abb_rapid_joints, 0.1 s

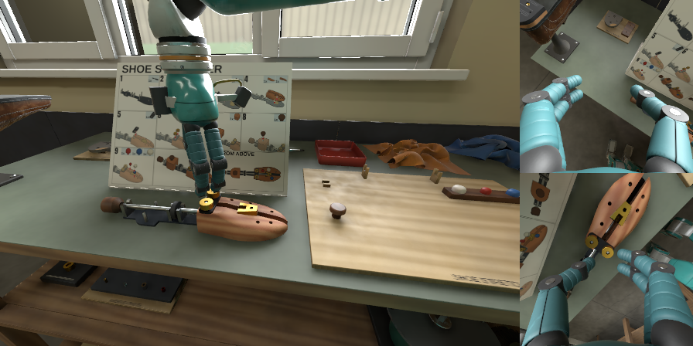R joints 97 25 -75 79 -94 86 50, 480 44 101, -1 1 -100, -91 -41 1, 31, tips 0 -25 146, 12 24 147, -12 24 147. L joints 60 87 -31 126 -117 84 -21, 507 349 260, 60 16 -78, 26 -97 0, 69, tips 0 44 145, 12 -43 147, -12 -43 147. Torso joints 459. Base. Head -7 28. Camera 197 -11 253, 88 -11 -46, -12 -99 0
T_ROB_R: MoveAbsJ [97.0,24.5,-75.3,78.7,-94.2,86.0,50.0], vmax, fine, tool0;
T_ROB_R: g_MoveTo 31.5;
T_ROB_R: Set_thumb [0.0,-24.9,146.0];
T_ROB_R: Set_index [11.5,23.6,146.8];
T_ROB_R: Set_middle [-11.5,23.7,146.8];
T_ROB_L: MoveAbsJ [59.8,87.1,-31.0,125.8,-117.2,84.3,-20.8], vmax, fine, tool0;
T_ROB_L: g_MoveTo 69.4;
T_ROB_L: Set_thumb [0.0,43.9,145.5];
T_ROB_L: Set_index [11.5,-42.6,146.7];
T_ROB_L: Set_middle [-11.5,-42.5,146.6];
Set_torso [458.8];
Set_base [0.0,0.0,0.0];
Set_head [-7.0,27.5];

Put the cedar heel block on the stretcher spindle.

T_ROB_R: MoveAbsJ [97.6,24.8,-74.8,78.9,-93.6,86.7,50.1], vmax, fine, tool0;
T_ROB_R: g_MoveTo 32.0;
T_ROB_R: Set_thumb [0.0,-25.3,145.9];
T_ROB_R: Set_index [11.5,24.0,146.7];
T_ROB_R: Set_middle [-11.5,24.2,146.8];
T_ROB_L: MoveAbsJ [59.8,87.0,-31.0,125.8,-117.3,84.3,-20.8], vmax, fine, tool0;
T_ROB_L: g_MoveTo 69.7;
T_ROB_L: Set_index [11.5,-42.7,146.7];
T_ROB_L: Set_middle [-11.5,-42.9,146.7];
Set_head [-6.9,27.5];
